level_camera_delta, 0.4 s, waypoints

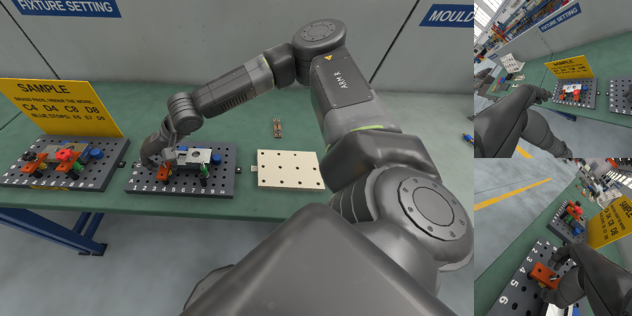R -219 472 335, 0 100 0, -100 0 4, 42, tips 15 17 124, 24 74 126, 6 74 125, -10 41 59, -22 41 53. L -396 116 161, 0 100 0, 62 0 -79, 96, tips 15 12 123, 21 -106 124, 4 -106 125, -13 -107 122, -28 -104 102. Base. Head -38 51. Camera 545, 1 79 62, 100 -1 0

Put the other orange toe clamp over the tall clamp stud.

R507469503499509500503t500500500i500503500m500503500r500499506l501498505 L500500500 B500500500 E500500
